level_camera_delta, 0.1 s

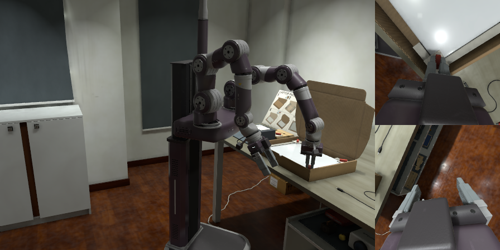R 338 502 1141, 48 82 -30, -53 -1 -85, 93. L 605 600 1394, 9 98 19, 93 -1 -38, 12. Base. Camera 662, 0 27 96, 100 -1 0

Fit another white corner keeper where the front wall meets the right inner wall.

R501500500500500500500 L500504501499500500497 B500500500
